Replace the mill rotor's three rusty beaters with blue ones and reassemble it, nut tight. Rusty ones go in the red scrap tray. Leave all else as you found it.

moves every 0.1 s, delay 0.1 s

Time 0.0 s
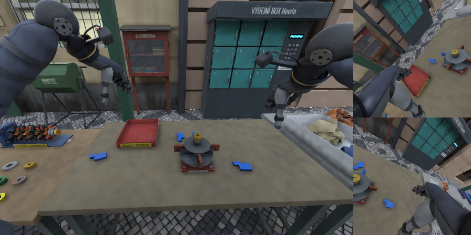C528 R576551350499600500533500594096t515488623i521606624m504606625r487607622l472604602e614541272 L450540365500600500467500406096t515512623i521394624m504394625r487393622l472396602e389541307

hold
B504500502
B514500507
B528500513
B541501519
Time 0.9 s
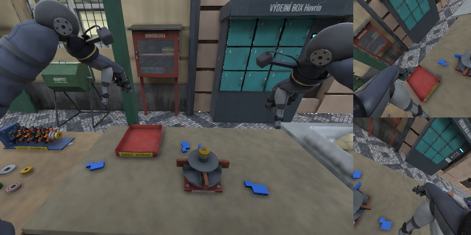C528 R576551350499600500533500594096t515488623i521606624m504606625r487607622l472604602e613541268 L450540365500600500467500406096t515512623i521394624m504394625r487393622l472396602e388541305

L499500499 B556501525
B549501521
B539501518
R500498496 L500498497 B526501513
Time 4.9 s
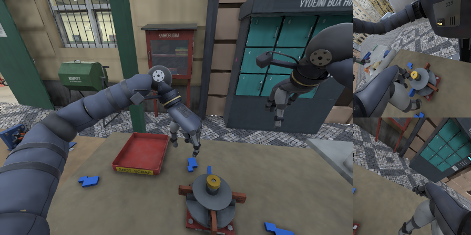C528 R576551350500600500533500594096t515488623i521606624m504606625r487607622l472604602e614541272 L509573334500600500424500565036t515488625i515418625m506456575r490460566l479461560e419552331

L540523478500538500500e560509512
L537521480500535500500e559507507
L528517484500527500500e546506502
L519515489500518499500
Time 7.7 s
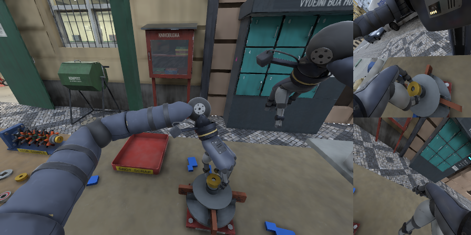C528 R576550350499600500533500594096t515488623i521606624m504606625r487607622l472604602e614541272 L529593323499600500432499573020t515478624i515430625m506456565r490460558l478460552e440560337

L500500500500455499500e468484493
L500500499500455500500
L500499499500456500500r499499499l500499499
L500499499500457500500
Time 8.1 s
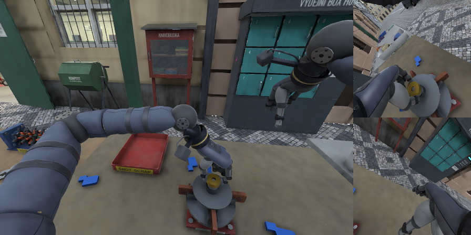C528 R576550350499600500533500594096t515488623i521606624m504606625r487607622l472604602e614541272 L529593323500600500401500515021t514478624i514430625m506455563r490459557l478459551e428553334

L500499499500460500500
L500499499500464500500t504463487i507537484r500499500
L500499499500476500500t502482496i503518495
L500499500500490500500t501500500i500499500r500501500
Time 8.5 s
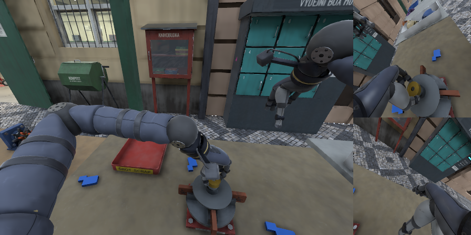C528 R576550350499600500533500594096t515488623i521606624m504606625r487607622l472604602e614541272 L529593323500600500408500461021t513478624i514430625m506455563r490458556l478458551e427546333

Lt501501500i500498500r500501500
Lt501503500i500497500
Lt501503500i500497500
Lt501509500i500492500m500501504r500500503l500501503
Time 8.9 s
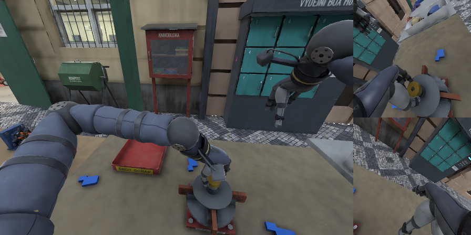C528 R576550350500600500533500594096t515488623i521606624m504606625r487607622l472604602e614541272 L529593323500600500410500457025t514481624i514426625m506455563r490459556l478458551e428545333

Lt501509500i500491500m500500506r500501504
Lt501506500i501494500m500500506r500499505l501502506
Lm500500506r500501506l501501504
Lm500501505l500500503
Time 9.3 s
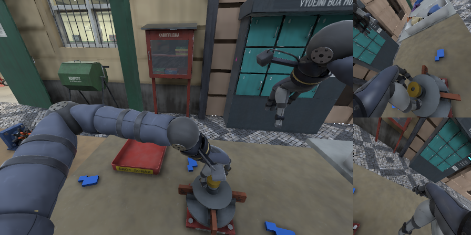C528 R576550350499600500533500594096t515488623i521606624m504606625r487607622l472604602e614541272 L529593323500600500410500457038t515489624i515418625m506456569r490459561l478460555e428545333

L493500497t500499500m500501504l500500502
L484500494r500500502
L482500498m500500501
L484500505l501500501
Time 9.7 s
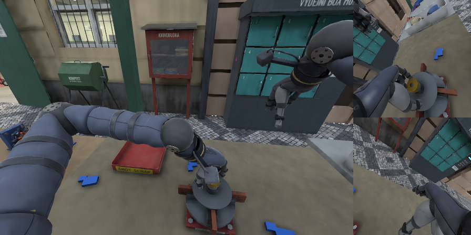C528 R576550350499600500533500594096t515488623i521606624m504606625r487607622l472604602e614541272 L525592322500600500410501457039t515489624i515412625m506457573r490460565l478460558e425546332

L484500506i499509500r500500501
L483500503i500512500
L484500496i501514500l500501501
L487500488i502515500
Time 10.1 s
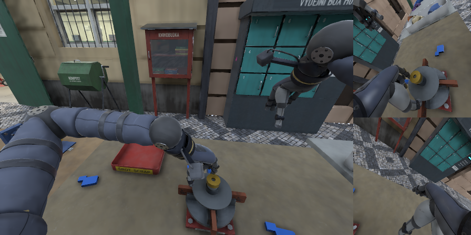C528 R576550349499600500533500594096t515488623i521606624m504606625r487607622l472604602e614541272 L519593324500600500410500457040t515489624i513410625m506457574r490460566l479460559e418547329

L493500482i503514500
L500500478i504512500
L508500478i503504501
R503500499 L514500482i502497501m500500501
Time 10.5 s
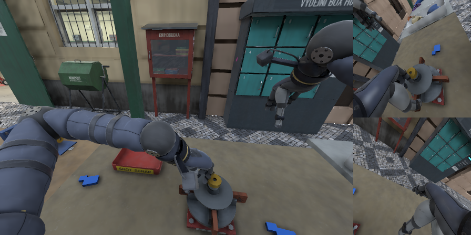C528 R576550350500600500533500594096t515488623i521606624m504606625r487607622l472604602e614541272 L516592318501600500410501456031t515489624i515429624m506457574r490460566l478461559e416547329

L516501490i501494501e521492507
L515501497i500491501
L510500500i499490501
R499501500 L505501501i498489501
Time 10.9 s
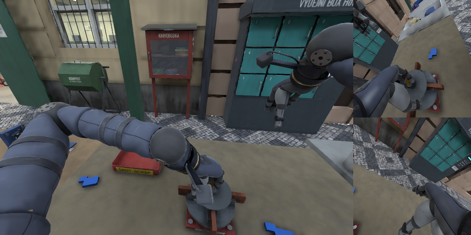C528 R576551350499600500533500594096t515488623i521606624m504606625r487607622l472604602e614541272 L522593314500600500410500457033t515488624i517425626m506457574r490460566l478461559e423545332

Li498492500
L500500501500499500500i498492499
Li498493499
Li498493499
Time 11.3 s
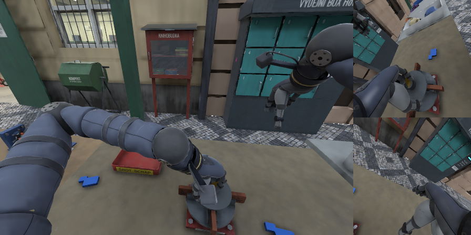C528 R576551350500600500533500594096t515488623i521606624m504606625r487607622l472604602e614541272 L523594314500600500410500457036t515488624i516419626m506457574r490460566l478461559e424545332

Li497494499
hold
L501499504i497497500
L505499510
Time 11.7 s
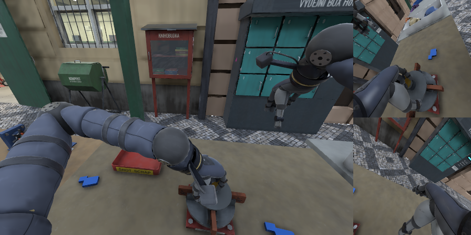C528 R576551350499600500533500594096t515488623i521606624m504606625r487607622l472604602e614541272 L523594314500600500410500457037t515489624i515416625m506457574r490460566l478461559e424545332

L506500515
L503500520i497499500
L496500521
L489500518i498506500
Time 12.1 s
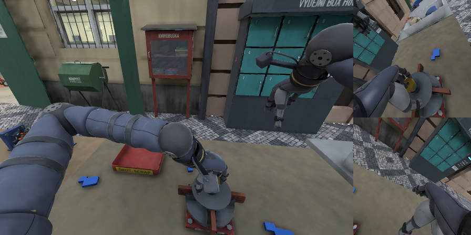C528 R576551350499600500533500594096t515488623i521606624m504606625r487607622l472604602e613541272 L525593319500600500409500458040t515489624i515410625m506457575r490460566l478461559e424546332

L485500513i499509500
L484500506i500511500
L484500499i501513500
L486499492i502513500
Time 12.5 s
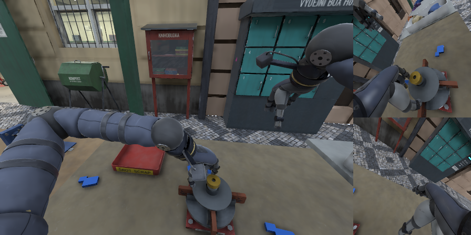C528 R576551350499600500533500594096t515488623i521606624m504606625r487607622l472604602e614541272 L520593324500600500410500457040t515489624i512410625m506457575r490460566l478461559e419548330

L490499485i503513500
L496499479i503512500
L504500476i503508500
R503499497 L511500479
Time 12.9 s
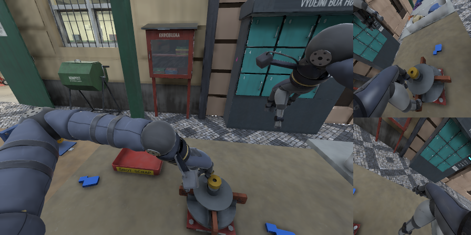C528 R576551349500600500533500594096t515488623i521606624m504606625r487607622l472604602e615541272 L516593319501600500410501455032t515489624i514427624m506457574r490460566l478461559e416548328

L515501486i501495501e519493506
L517501494i501492501
R499501502 L515500501i500490501
L512500508i499488501
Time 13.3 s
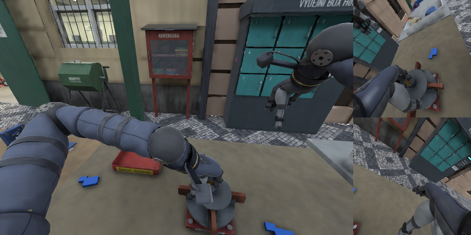C528 R576551349499600500533500594096t515488623i521606624m504606625r487607622l472604602e614541272 L522593314500600500410500457031t515488624i517429625m506457574r490460566l478461559e422545331

L509501514i498486501
L504501519i498487500
L497500522i498488500
L489500521i497496499
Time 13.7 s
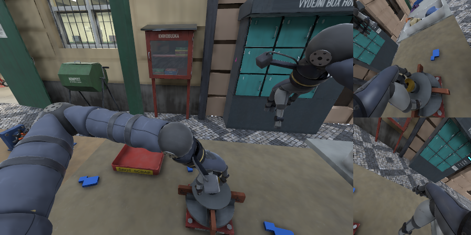C527 R576551350499600500533500594096t515488623i521606624m504606625r487607622l472604602e613541273 L525593319500600500409500458039t515488624i518412626m506457575r490460566l478461559e425546333

L485500515i497503500
L484499506i497507500
L485499498i498509501
L487500492i500512501
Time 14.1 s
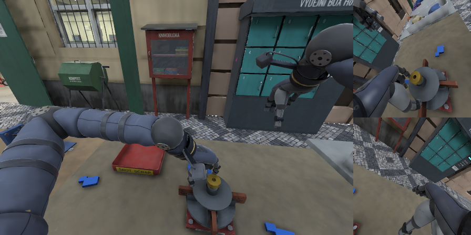C528 R576551350499600500533500594096t515488623i521606624m504606625r487607622l472604602e614541272 L520593324500600500410500457042t515489624i513407624m506457575r490460566l478461559e419547330

R500499499 L490500487i502513501
L495500481i503515501
L502500475i504515500
L511500474i503510500e516493505
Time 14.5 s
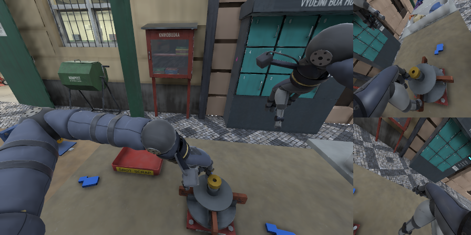C528 R576551349500600500533500594096t515488623i521606624m504606625r487607622l472604602e615541271 L516593320501600500411501454035t515489624i513421625m506457574r490460566l478461559e416547328

L518500482i502500500e520493507
R504501500 L519501492i501494501e521496507
L515501501i500493501e518497505
R498500502 L511500509i500491501
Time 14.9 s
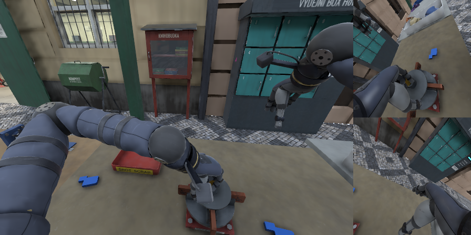C528 R576551349499600500533500594096t515488623i521606624m504606625r487607622l472604602e614541272 L522593314500600500410500457031t515488624i517428625m506457574r490460566l478461559e424545332

L507499514i499489500
L503500519i498488500
L498500523i496488499
L490500523i495493499
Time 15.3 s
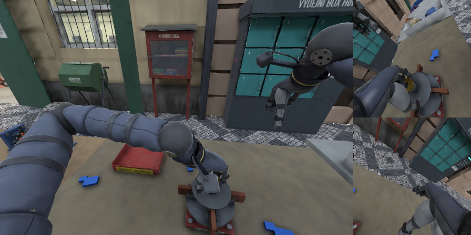C527 R576551350499600501533500594096t515488623i521606624m504606625r487607622l472604602e613541273 L525592319500600500409500458038t515488624i519414626m506457575r490460566l478461559e424545333

L484500516i496502500
R497499499 L482499507i497507500
L484499498i499509501
L487500492i501510501
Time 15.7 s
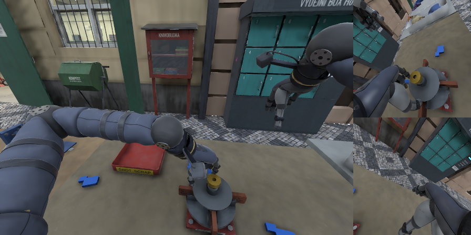C528 R576551350500600500533500594096t515488623i521606624m504606625r487607622l472604602e614541272 L519592324500600500410500457041t515489624i512409624m506457575r490460566l478461559e419547330

L491500487i502512501
L496500481i503514501
L503500476i503513500
R502499496 L511500473i503508500
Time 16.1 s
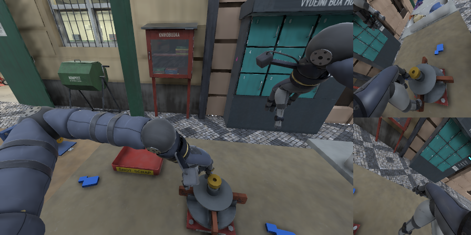C528 R576551349500600500533500594096t515488623i521606624m504606625r487607622l472604602e615541271 L516592320501600500411501454034t515489624i513422625m506457574r490460566l478461559e416547328

L517500481i502498500
R504501500 L519501492i502494501e521492506
L515501502i501493501e517494504
R498500502 L510500509i500491501
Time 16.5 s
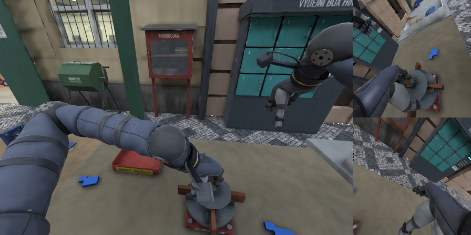C528 R576551349499600500533500594096t515488623i521606624m504606625r487607622l472604602e614541272 L522592314500600500410500457032t515488624i517427625m506457574r490460566l478461559e422545331

L507499514i499490501
L503500518i498490500
L499500520i496491500
L497501515i495497499
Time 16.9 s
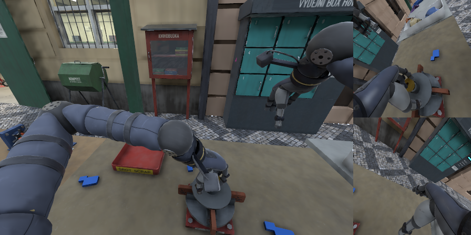C527 R576550350499600500533500594096t515488623i521606624m504606625r487607622l472604602e613541273 L525592319500600500409500458038t515488624i519413626m506457575r490460566l478461559e424545333

Li496503499
Li497506500
Li499508500
Li500510500
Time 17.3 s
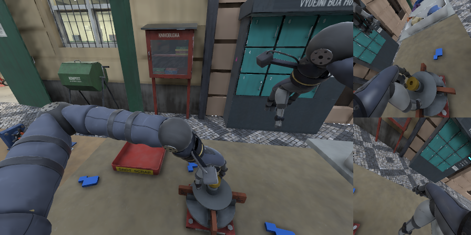C528 R576551350499600500533500594096t515488623i521606624m504606625r487607622l472604602e614541272 L525592321500600500410500457041t515489624i514409625m506457575r490460566l478461559e424545332

Li500511500
Li501512500
Li501513500
Li501514500
Li502515500
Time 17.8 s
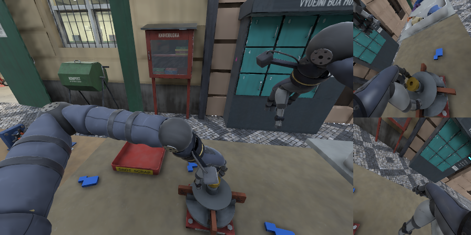C528 R576551350499600500533500594096t515488623i521606624m504606625r487607622l472604602e614541272 L525592321500600500410500457039t515489624i514412625m506457575r490460566l478461559e424545332

L496500499i502516500
L491500504i502516500
L486500508i502517500
L482501506i501519500
L481501500i502520499
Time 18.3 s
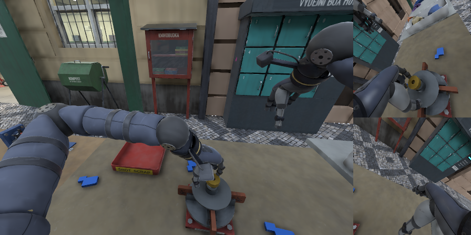C528 R576551350499600500533500594096t515488623i521606624m504606625r487607622l472604602e613541272 L523592323500600500410500457039t515489624i514412625m506457575r490460566l478461559e421546331

L483500491
L488499484i503514499
L495499480i503506499
L502500480i502499500
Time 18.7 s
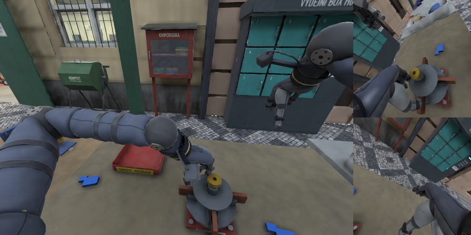C528 R576551349500600500533500594096t515488623i521606624m504606625r487607622l472604602e614541272 L517592322500600500410500456030t515488624i515431624m506457574r490460566l478461559e416547328

L508500484i500494501
L511500487i499491502
L513500493i499488502e518493505
L515501498i499488501
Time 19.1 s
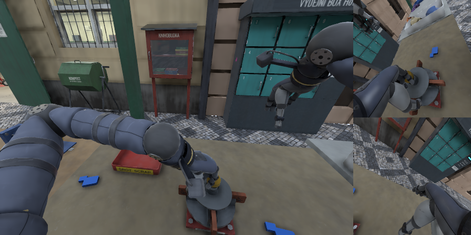C528 R576551350500600500533500594096t515488623i521606624m504606625r487607622l472604602e614541272 L519592315500600500410500457030t515488624i517430625m506457574r490460566l478461559e420546330

L514500506i499486500
L511500513i498486500
L505500519i498488499
L498500521i497491499
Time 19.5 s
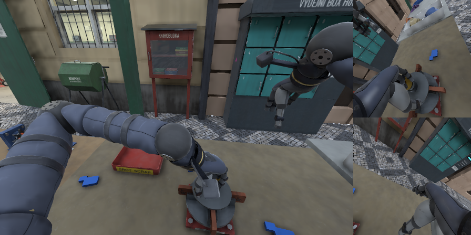C527 R576551350499600500533500594096t515488623i521606624m504606625r487607622l472604602e614541273 L524592316500600500409500458035t515488624i518420626m506457575r490460566l478461559e425545333

L491500520
L487500516i497503500
L484500509i498507500
L483500502i499510501
